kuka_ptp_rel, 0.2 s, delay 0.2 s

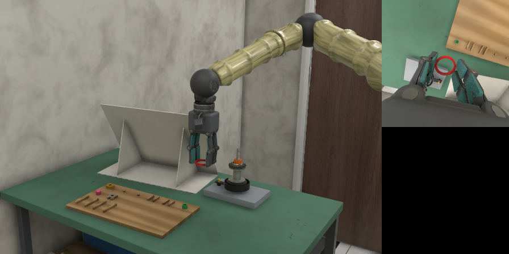R joints 130 68 40 118 -83 -72 162, 619 -403 168, 1 1 -100, 88 -47 1, 44. Torso joints 693. Base. Camera 602 861 614, 4 -96 -27, -100 -4 0

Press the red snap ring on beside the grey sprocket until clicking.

PTP_REL {A1 4.52, A2 7.55, A3 -0.69, A4 2.42, A5 -2.11, A6 -6.40, A7 -2.42}
GRIP(37.9)
